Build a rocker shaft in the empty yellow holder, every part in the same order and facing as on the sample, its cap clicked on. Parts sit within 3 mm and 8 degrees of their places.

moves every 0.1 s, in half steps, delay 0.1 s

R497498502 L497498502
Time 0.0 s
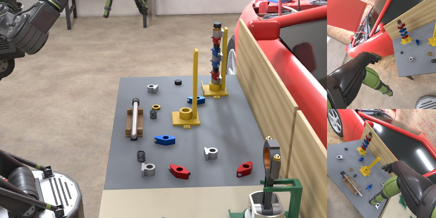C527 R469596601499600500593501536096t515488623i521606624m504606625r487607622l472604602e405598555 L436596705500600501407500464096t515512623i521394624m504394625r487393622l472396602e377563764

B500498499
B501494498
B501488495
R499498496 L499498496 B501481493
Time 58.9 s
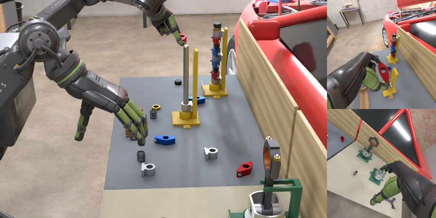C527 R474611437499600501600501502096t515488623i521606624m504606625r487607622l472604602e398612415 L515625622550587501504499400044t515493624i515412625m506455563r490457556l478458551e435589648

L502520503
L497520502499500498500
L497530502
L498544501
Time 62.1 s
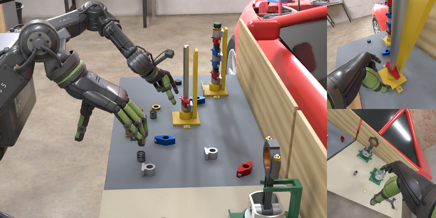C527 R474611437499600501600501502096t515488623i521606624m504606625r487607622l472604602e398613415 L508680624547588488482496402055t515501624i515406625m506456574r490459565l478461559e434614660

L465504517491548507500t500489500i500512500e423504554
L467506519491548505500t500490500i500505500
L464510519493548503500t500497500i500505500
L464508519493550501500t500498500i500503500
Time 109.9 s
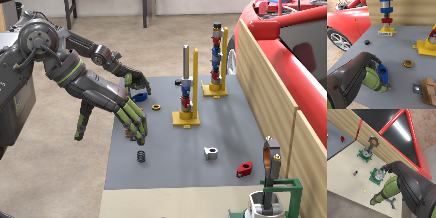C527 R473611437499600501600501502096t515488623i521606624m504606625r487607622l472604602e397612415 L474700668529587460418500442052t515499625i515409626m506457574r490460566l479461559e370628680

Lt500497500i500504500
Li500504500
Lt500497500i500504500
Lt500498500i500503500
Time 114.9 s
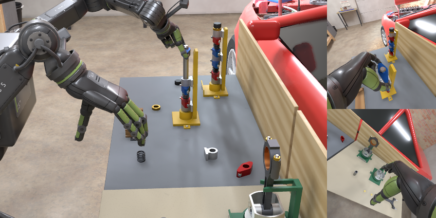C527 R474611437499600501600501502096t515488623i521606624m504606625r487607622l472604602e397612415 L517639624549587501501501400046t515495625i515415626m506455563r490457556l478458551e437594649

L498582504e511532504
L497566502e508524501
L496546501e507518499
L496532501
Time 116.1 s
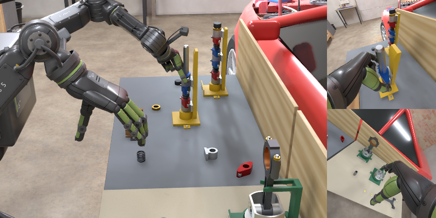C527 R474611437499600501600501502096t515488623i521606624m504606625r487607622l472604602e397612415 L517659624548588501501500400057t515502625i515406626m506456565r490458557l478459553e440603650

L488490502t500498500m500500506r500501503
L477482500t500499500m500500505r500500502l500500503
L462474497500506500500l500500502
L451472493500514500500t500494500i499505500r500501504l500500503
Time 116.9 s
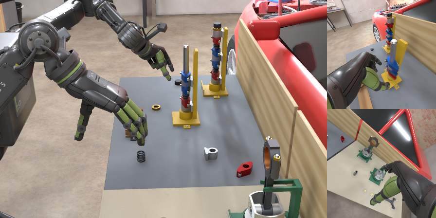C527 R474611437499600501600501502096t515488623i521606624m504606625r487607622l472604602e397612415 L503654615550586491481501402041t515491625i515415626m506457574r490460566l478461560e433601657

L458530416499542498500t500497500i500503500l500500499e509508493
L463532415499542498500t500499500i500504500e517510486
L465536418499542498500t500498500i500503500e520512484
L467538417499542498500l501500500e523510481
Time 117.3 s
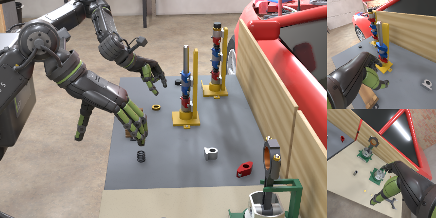C527 R474611437499600501600501502096t515488623i521606624m504606625r487607622l472604602e398612415 L494661596545586476451501413032t515486625i515422626m506457574r490460566l478460559e435602656

L466540419500542500500t500497499i500505499
L466542419500544500500t500498500i500501500
L466544422500544500500t500499500
L466548425501544502500
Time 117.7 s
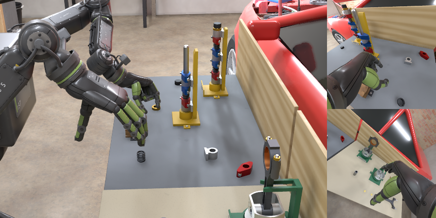C527 R474611437499600501600501502096t515488623i521606624m504606625r487607622l472604602e397612415 L487671578535586463426501433027t515482624i515425625m506457574r490460566l479460559e441605651

L467552429501544502500e523546481
L469554435500544503500e519550485
L476554450498536501500e514542489
L483548465500528500500
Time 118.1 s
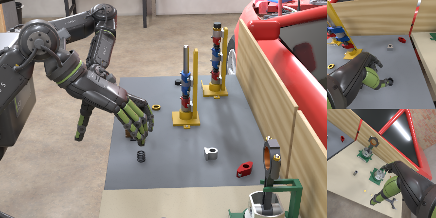C527 R474611437499600501600501502096t515488623i521606624m504606625r487607622l472604602e397612415 L480682562520587455409500460027t515482624i515424626m506457574r490460566l479460559e446614646

L485538481500520500500
L491522492498512501500
L497512500
hold
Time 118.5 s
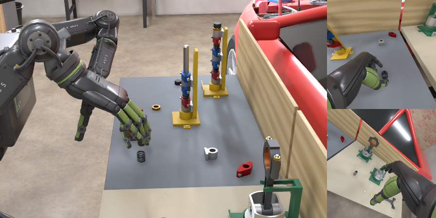C527 R474611437499600501600501502096t515488623i521606624m504606625r487607622l472604602e398612415 L477690558514587452404500472027t515482624i515424626m506457574r490460566l479460559e447620645

hold
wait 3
L500496503
hold
hold
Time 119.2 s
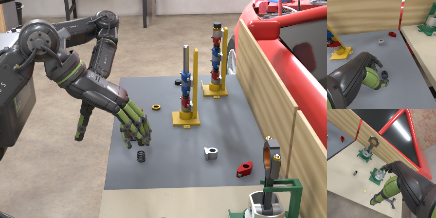C527 R474611437499600501600501502096t515488623i521606624m504606625r487607622l472604602e398612415 L478690558514587452404500471027t515482624i515424626m506457574r490460566l479460559e447620645

L498498501
hold
L498500501
L503510500
L504520499t500495500i500507500
L506532498499502498500
L507538499t500495500i500507500e497548502
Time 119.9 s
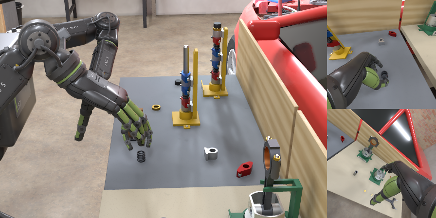C527 R474611437499600501600501502096t515488623i521606624m504606625r487607622l472604602e398612415 L478692558514587452404500471026t515481625i515426626m506457574r490460566l479460559e448622645

L503534500t500496500i500507500
L500524503502500499500t500496500i500507500
L498510501t500496500i500507500
L498502501500500500500t500495500i501507500
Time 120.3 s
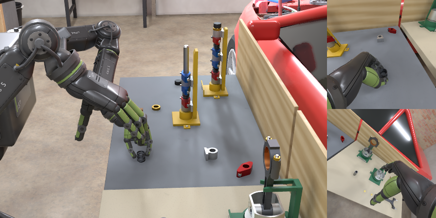C527 R474611437499600501600501502096t515488623i521606624m504606625r487607622l472604602e397612415 L479699557514587452404500472015t515476625i515435626m506457574r490460566l479460559e447629645

Lt500497499i501505498
Lt500492498i501509497m500500498r500500498l500500499
Lt501488497i502512496m500500497r500500497l500500497
Lt501487497
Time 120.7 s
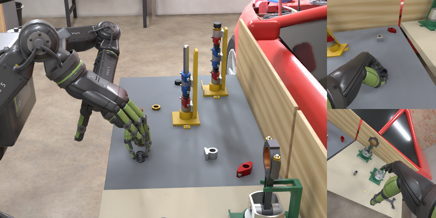C527 R474611437499600501600501502096t515488623i521606624m504606625r487607622l472604602e397612415 L479700557514587452404500472014t515475625i516438626m506456574r490460566l479460559e447630645

L498496501t501487497i502512496m500500497r500500497
L498484501t501487497m500500497r500500497l500500498
L500468503500498500500m500500497l501499498
L504446512497492500500m500500497r500500497l501499498
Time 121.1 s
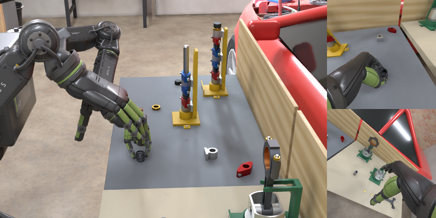C527 R474611437499600501600501502096t515488623i521606624m504606625r487607622l472604602e397612415 L479699557514587452404500472013t515475624i516438626m506456570r490460562l479460556e447629645

Re500502500 L509428524496488501500m500500497r500500497l500499498e489452519
L517418540496482501500e478446530
L522416554496480501500m500500497r500499497l500500498e467448542
L526422564494480502500e456454551
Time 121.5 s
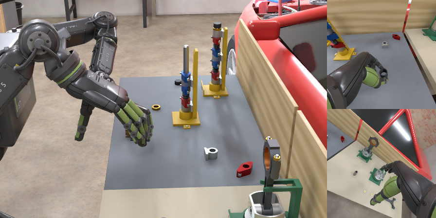C527 R474611437499600501600501502096t515488623i521606624m504606625r487607622l472604602e398612415 L482685562518586452407499464013t515475624i516438625m506456566r490460559l479459553e444620649

L528426570493482501500m500500497l500499498e449460551
L527430573494482502500e446466548
L526432574497480502500m500499499r499499499e448472544
L524434575497480502500e449476538
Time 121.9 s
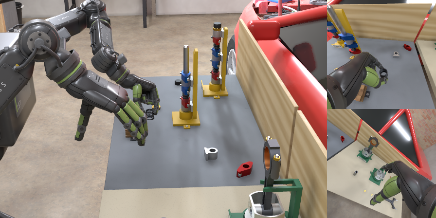C527 R474611437499600501600501502096t515488623i521606624m504606625r487607622l472604602e398612415 L488669577524584451413496451013t515475624i516438625m506456563r491459557l478458551e433612660

L524436578498480501500e449480536
L522436579498480501500r500498500e449482533
L521436581498480501500e453486527
L521436581501480502500e461488521
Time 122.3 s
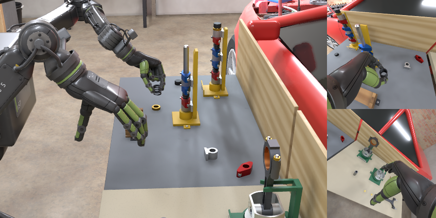C527 R474611437499600501600501502096t515488623i521606624m504606625r487607622l472604602e398612415 L494655593530583453421494438013t515475624i516438625m506455563r490458556l478458551e422607667

L519436582504480502500e467488516
L518436580504480502500e472488512
L518436577506480501500e478486507
L518436577507478499500
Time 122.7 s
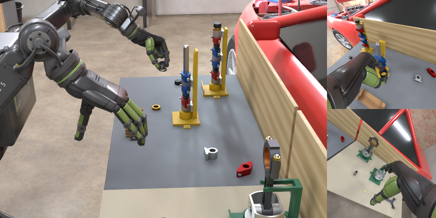C527 R474611437499600501600501502096t515488623i521606624m504606625r487607622l472604602e397612415 L499641611535584459431494427013t515475624i516438625m506455563r490457556l478458551e415605671

L519436575507476499500
L524440562507476499500
L526448546507478499500
L524464524507484499500
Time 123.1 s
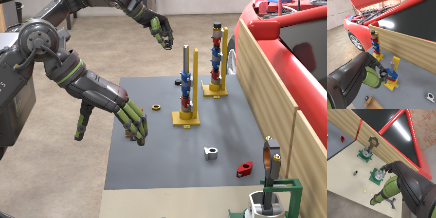C527 R473611437499600501600501502096t515488623i521606624m504606625r487607622l472604602e398612415 L504628627541586470445497417013t515475624i516438625m506455563r490457556l478458551e413601671

L521480507504490499500
L512492498502494499500
Lt502487497i501511497r500500499
hold
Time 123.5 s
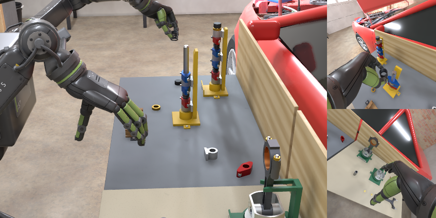C527 R474611437499600501600501502096t515488623i521606624m504606625r487607622l472604602e398612415 L508623629544587476452500412013t515475624i516438625m506455563r490457556l478458551e417598668

L497498502
hold
hold
L510498497
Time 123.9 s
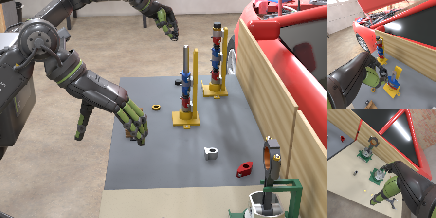C527 R474611437499600501600501502096t515488623i521606624m504606625r487607622l472604602e398612415 L508623630544587477452500412013t516474624i515437626m506455563r490457556l478458551e417598668

L524500491e517490486
L537502483498502501500e528486478
L544502478e533488474
L533510484500502500500
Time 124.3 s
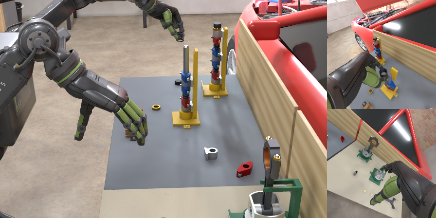C527 R474611437499600501600501502096t515488623i521606624m504606625r487607622l472604602e398612415 L514623627543587476452500412013t516474624i515437626m506455563r490457556l478458551e421596665

L517516492
L504520499
L498520501
L497526502
